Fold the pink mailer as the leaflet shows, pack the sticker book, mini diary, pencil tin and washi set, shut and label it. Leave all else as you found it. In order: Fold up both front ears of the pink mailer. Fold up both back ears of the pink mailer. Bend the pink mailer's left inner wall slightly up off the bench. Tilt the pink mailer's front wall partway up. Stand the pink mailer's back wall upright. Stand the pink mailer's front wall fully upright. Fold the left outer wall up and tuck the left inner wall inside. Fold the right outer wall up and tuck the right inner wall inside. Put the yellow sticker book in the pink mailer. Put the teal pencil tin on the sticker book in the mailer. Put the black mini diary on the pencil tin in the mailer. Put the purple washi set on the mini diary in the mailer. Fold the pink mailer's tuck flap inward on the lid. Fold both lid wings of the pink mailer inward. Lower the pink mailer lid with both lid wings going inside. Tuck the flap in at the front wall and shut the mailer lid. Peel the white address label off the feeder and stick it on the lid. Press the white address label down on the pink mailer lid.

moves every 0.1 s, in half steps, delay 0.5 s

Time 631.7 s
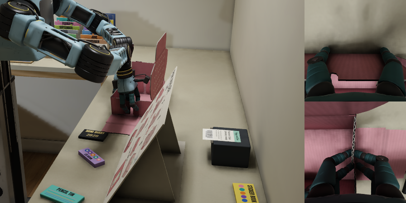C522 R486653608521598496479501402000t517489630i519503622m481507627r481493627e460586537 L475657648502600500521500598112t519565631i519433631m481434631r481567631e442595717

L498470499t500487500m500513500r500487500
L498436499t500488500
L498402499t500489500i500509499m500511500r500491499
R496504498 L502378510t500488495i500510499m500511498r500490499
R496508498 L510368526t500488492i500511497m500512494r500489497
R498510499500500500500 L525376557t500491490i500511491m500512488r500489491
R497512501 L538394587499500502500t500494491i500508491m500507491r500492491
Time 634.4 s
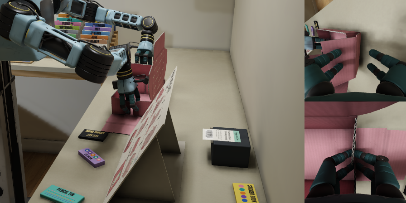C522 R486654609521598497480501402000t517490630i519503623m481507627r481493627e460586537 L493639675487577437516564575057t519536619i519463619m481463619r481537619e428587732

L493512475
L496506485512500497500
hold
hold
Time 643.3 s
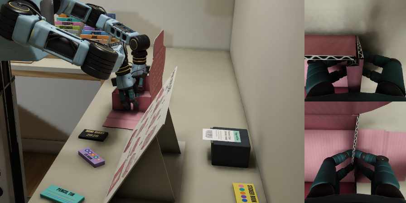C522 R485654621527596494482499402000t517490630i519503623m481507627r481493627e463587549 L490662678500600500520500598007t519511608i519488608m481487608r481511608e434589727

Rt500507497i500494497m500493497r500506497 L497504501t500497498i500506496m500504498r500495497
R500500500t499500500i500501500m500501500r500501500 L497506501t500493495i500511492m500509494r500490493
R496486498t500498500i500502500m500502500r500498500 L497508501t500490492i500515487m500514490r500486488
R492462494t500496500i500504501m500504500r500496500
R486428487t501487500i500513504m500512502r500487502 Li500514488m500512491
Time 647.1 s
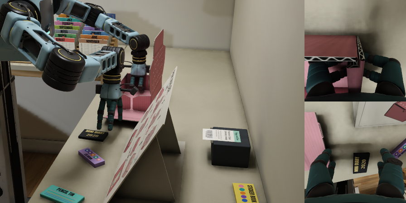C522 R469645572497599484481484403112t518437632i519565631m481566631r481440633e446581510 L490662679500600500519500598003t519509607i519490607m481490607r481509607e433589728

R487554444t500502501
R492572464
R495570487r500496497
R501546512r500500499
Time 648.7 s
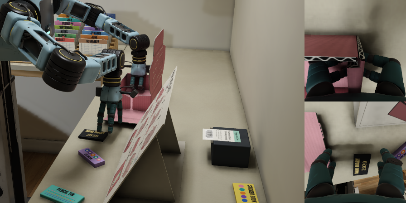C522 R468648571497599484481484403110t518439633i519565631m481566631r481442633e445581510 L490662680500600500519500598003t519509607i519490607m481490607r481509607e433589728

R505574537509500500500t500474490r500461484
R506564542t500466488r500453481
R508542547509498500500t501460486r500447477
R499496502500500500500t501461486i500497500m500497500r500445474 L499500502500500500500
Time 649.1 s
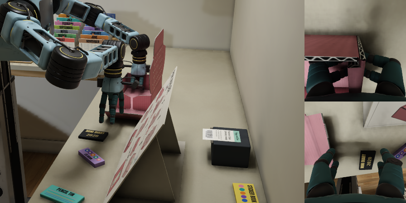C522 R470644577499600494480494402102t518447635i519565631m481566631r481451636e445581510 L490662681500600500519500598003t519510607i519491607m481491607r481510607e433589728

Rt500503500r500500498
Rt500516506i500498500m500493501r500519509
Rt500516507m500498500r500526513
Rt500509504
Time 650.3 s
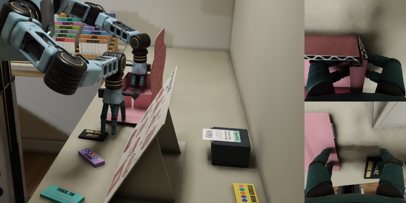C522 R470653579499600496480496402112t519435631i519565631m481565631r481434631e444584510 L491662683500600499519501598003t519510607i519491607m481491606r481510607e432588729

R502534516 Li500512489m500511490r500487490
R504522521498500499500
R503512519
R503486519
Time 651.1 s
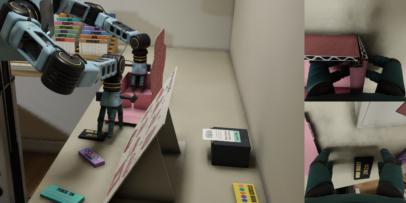C522 R469655571497599485480484403112t519434631i519566631m481566631r481433631e444584510 L491662683500600499519501598003t519510607i519491607m481491606r481510607e432588729

R509464545514498497500t499497498r500492496
R508478547519498497500t499496498r500492496
R509488545521500496500r500492496
R504494535517500496500t500497499
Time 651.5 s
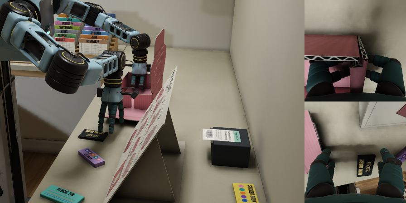C522 R469650574497599484480484403112t519436632i519566631m481566631r481439633e446583512 L491662683500600499519501598003t519510607i519491607m481491606r481510607e432588729

R503498523
Rt500501501
R500500504r500497499
Rt500502501
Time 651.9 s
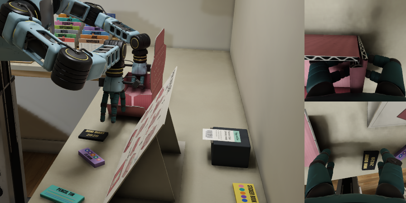C522 R471643581498599490480490402112t518435631i519566631m481566631r481436631e448582514 L491662683500600499519501598003t519510607i519491607m481491606r481510607e432588729

Rr500498500
R500508500
R499526502
R498546504r500499500
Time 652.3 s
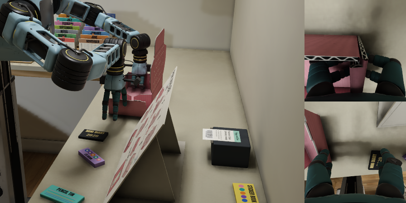C522 R471643585500600498480498402112t518433631i519566631m481566631r481432630e448583514 L491662683500600499519501598003t519510607i519491607m481491606r481510607e432588729

R498560505
R499562506
R500550511r500500501
R503532514r500501500
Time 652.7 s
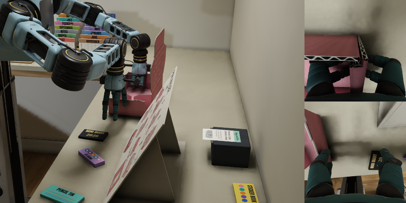C522 R471644585500600498480498402112t518434631i519566631m481566631r481432630e448583514 L491662683500600499519501598003t519510607i519491607m481491606r481510607e432588729

R503514519505500498500
R503498519510500498500r500502500
R503478519512500497500
R502468516512500499500
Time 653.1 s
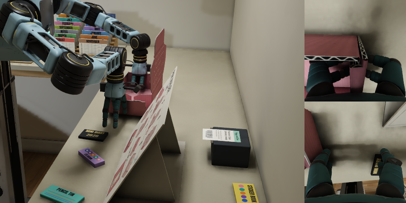C522 R471653586500600498480497402112t518434631i519566631m481566631r481432630e448587516 L491662683500600499519501598003t519510607i519491607m481491606r481510607e432588729

R501474512
hold
Rt501498499
Rr500498499
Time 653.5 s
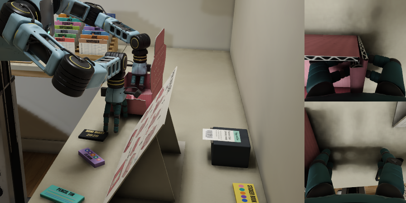C522 R472655589500600501480501402112t518434631i519566631m481566631r481434631e448588517 L491662683500600499519501598003t519510607i519491607m481491606r481510607e432588729

hold
Rr500497499 Lt500492494i500513488r500487491
Rt500499500r500499500
hold
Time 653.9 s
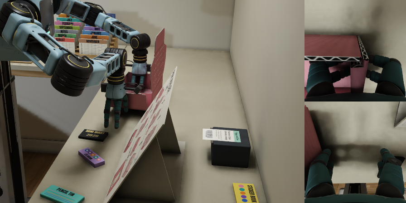C522 R472651590501600505480505402112t518435632i519566631m481566631r481435632e448587516 L491662683500600499519501598003t519510607i519491607m481491606r481510607e432588729

hold
hold
hold
hold
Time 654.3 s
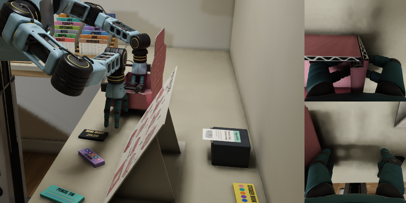C522 R472651591501600505480505402112t519435631i519566631m481566631r481435631e448587516 L491662683500600499519501598003t519510607i519491607m481491606r481510607e432588729

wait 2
Rt500499499r500498499
R499498502t500502499i500497500m500496500r500502499
R501486512505500498500t500511499i500488500m500488500r500511499
R504470526510500498500t500511500m500488500
R506460540519500495500t500511500i500489500m500489500r500511500
R509456550527500494500t500511500i500490500m500489500r500511500
R511458559536500492500t500511497i500489499m500489499r500511497
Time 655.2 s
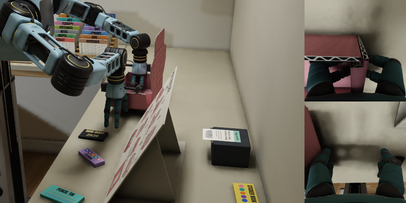C522 R472651591501600505480505402112t519435632i519566631m481566631r481435632e448587516 L491662683500600499519501598003t519510607i519491607m481491606r481510607e432588729

R514464567543500492500t500511492i500489496m500489495r500511493e494500493
R515474574547500492500t500508490i500489489m500489488r500510487
R517484582548500490500t500505491i500494492m500493491r500504491
R516492583549502489500t500503494i500495491m500495491r500502493
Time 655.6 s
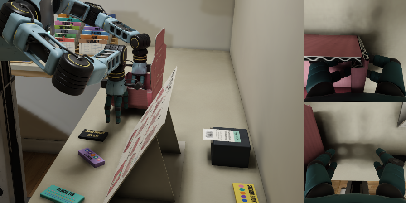C522 R473647595502599511480512403090t519447631i519554632m481554631r481447631e448587516 L491662683500600498519502598003t519510607i519491607m481491606r481510607e432588729

R515498581549502489500t500504498i500492499m500492499r500507499
R513504575548500490500t500511497i500481497m500482497r500516496
R513508569543500492500t500513496i500479495m500480495r500519494
R513512560529500493500t500507497i500488496m500488496r500511496
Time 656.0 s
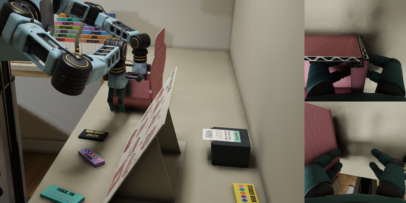C522 R476641606507594534481534408063t519462623i519541626m481540625r481462624e447588516 L491662683500600499518501598003t519510607i519491607m481491606r481510607e432588729

R510514552512500497500t500489501i500511498m500511499r500488501
R507516544496500500500t500484503
R505514533488500501500t500483503r500481503
Rt500496501r500485503
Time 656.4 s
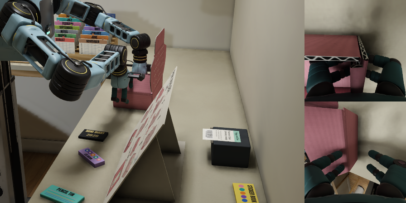C522 R478641618511583555483556419049t519467619i519533622m481533621r481469620e446592517 L491662683500600499518501598003t519511607i519491607m481491606r481510607e432588729

Rr500489502
Rt500501499
Rt500501499
R500500500500500500500t500502500 L500500500500500500500
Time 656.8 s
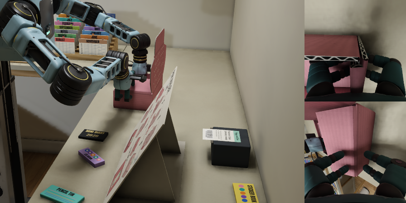C522 R480642627513576564485565425047t519466618i519529619m481529619r481473617e447596521 L491662683500600499518501598003t519511607i519491607m481491606r481510608e432588729

Rr500497499
hold
R498500499r500498499
Rr500501499 Lt500492495i500513487m500512489
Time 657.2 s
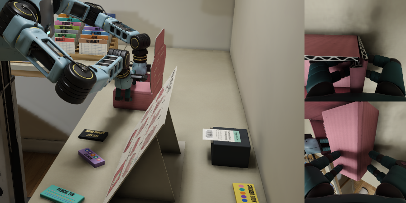C522 R480643630512579560485562423057t519462619i519536619m481536619r481461620e449596524 L491662683500600499518501598003t519511607i519491607m481491606r481510608e432588729

Rr500502499
R498504504493500501500
R499506508488500503500
Rt499501500r500501500
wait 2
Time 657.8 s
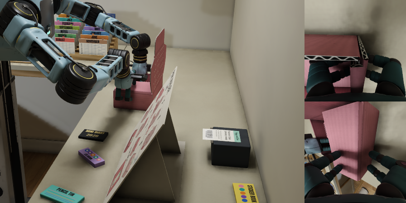C522 R480643630513579561485562423057t519463619i519536619m481536619r481461620e449596524 L491662683500600500518500598003t519511607i519491607m481491606r481510608e432588729

hold
R499508506483500504500t501508494i500492494m500492494r500509494
R500516509469500506500t501508495i500494498m500494498r500507498
R501524512457500508500t501505500i500492499m500492499r500508499
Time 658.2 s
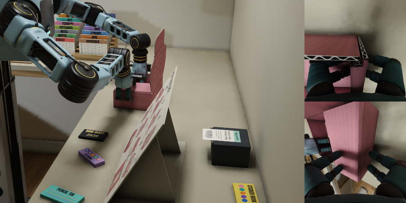C522 R480644630512581557484558420056t519464619i519536619m481536619r481463619e450596526 L491662683500600500518500598003t519511608i519491607m481491606r481510608e432588729

R499528506452500510500t500499503i500498502m500498502r500503502
R499530502450500509500t500502499i500494497m500494497r500506497
R499534502450500509500t500503497r500504497
R498538499453500508500
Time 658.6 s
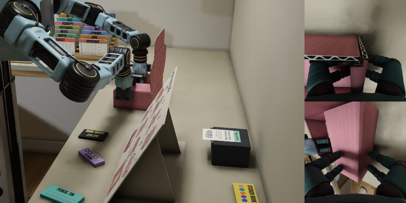C522 R480644631511584553483554418050t518467617i519533617m481533617r481466617e453596530 L491662683500600500518500598003t519511608i519491607m481491606r481510608e432588729

R497540497455500509500
R498542495462500507500r500502499
R498538495469500506500t500503498i500496497m500496497r500504497
R498528495i500495497m500495497r500505497
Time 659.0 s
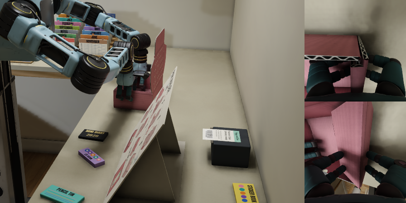C522 R481649631506595530481530407042t519470616i519528616m481528616r481472616e459593543 L491662683500600500518500598003t519511608i519491607m481491606r481510608e432588729

R497516497t500504497i500494497m500494497r500505497
Rt500504497i500494497m500494497r500505497
R498506499498500499500t500506494i500492493m500492493r500507494
Rt500506495i500492494m500492494r500507494
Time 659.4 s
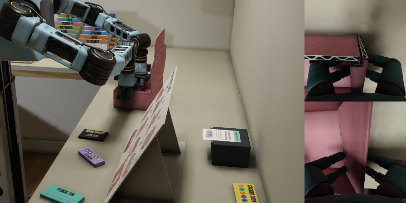C522 R480655631501600508480509402037t519472614i519526613m481526613r481474614e461592552 L491662683500600499518501598003t519511608i519491607m481491606r481510608e432588729

Ri500492494m500492494
Rt500501500i500497498m500496498r500503498
Rt500498501i500499499m500499499r500500499
Ri500501500m500501500r500499500
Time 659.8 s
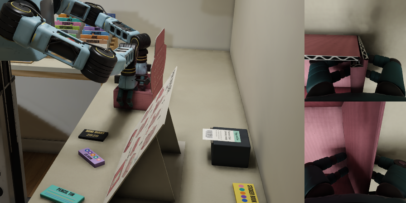C522 R480658630500600500480500402029t519477611i519522611m481522611r481478610e461593556 L491662683500600500518500598003t519511608i519491607m481491606r481510608e432588729

Rt500501499i500495498m500495498r500504498
R498502499t500505497i500490494m500490494r500510495
R498506495t500506497i500489494m500488494
R499506493t500508497i500487493m500487493r500512494
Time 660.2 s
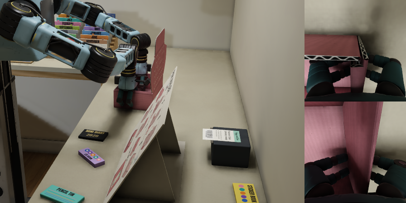C522 R480659630500600499480499402024t519480608i519520608m481520608r481480608e461593557 L491662683500600499518501598003t519511608i519491607m481491606r481510608e432588729

R497506492r500511493
R498504490t500506497r500511493
R497502492m500491496r500510493
R497500492t500505496r500510492
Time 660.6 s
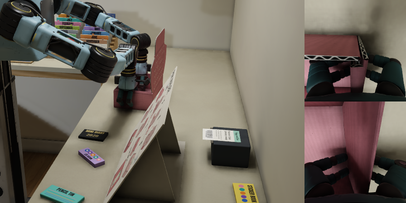C522 R480659629500600499480499402023t519480607i519520607m481520607r481481607e461593556 L491662683500600499518501598003t519511608i519491607m481491606r481510608e432588729

R497500492i500493497r500511491
Rt500505496
R498498495t500506495m500494497r500512490
Ri500494498
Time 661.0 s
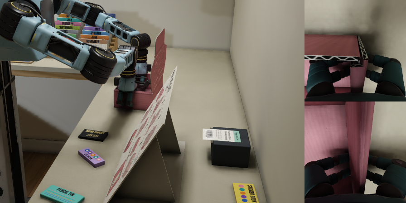C522 R480660628500600499480499402014t519484607i519514604m481514604r481484607e461593555 L491662683500600499518501598003t519511608i519491607m481491606r481510608e432588729

Rt500506495m500494498r500513489
Rt500506494i500494497m500493497r500513488
Rt500507494i500493497
hold
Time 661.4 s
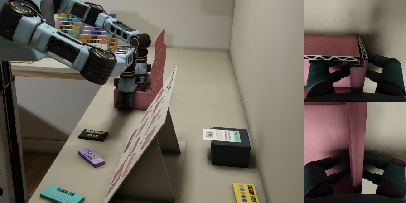C522 R480660627500600500480500402011t519484607i519512604m481512604r481485607e460593554 L491662683500600499518501598003t519511608i519491607m481491606r481510608e432588729

Ri500494498
R498498499m500494498
Rr500513487
hold
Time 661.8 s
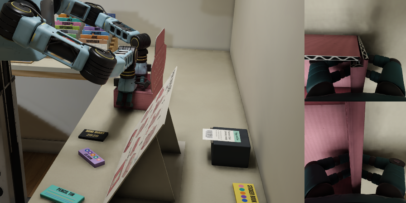C522 R480660627500600499480499402010t519485606i519511604m481511604r481486606e461593554 L491662683500600499518501598003t519511608i519491607m481491606r481510608e432588729

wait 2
Rt500506494
R497496497m500494498
Rt500506493
hold
Ri500495498
Rr500513486
Ri500495499m500495499
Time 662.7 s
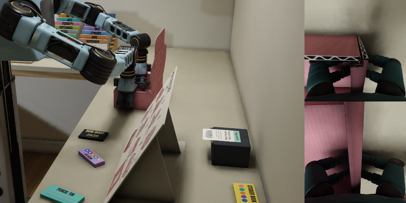C522 R480660627500600500480500402009t519486606i519511604m481511604r481486606e461593554 L491662683500600499518501598003t519511608i519491607m481491606r481510608e432588729

hold
Rt500503497i500498500m500498500r500507494
R499500497502498501500t500499500i500500499m500500499r500500501
Rt500498500i500502499m500502499r500498500
Rt500497500i500502500m500502500r500498500
R499500497r500499499
Ri500501500m500501500
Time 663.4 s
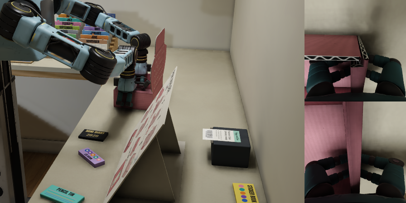C522 R480660627500600499480499402009t519486606i519511605m481511604r481486606e461593554 L491662683500600499518501598003t519511608i519491607m481491606r481510608e432588729

hold
Rt500501499
Rr500502499
Rr500502498
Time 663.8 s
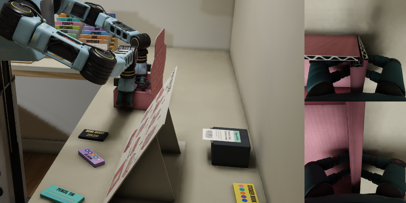C522 R480660627500600500480500402014t519482607i519513604m481513604r481483607e461593554 L491662683500600499518501598003t519511608i519491607m481491606r481510608e432588729

Rt500498502i500499505m500499505r500498502
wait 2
Ri500496502m500497502
Ri500495500m500495500
Ri500497500m500495500
Rt500503498i500496497m500497497r500504498
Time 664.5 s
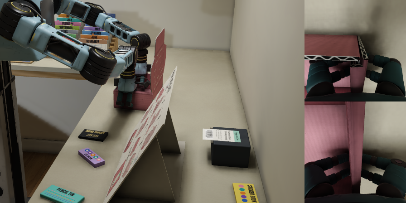C522 R480660627500600500480500402016t519481608i519514606m481514606r481482607e461593554 L491662683500600500518500598003t519511608i519491607m481491606r481510608e432588729

Rt500508495i500490492m500490492r500513493
Rt500513491i500484485m500485485r500519486
Rt500512492i500483485m500484485r500518486
Ri500486488m500487489r500514489
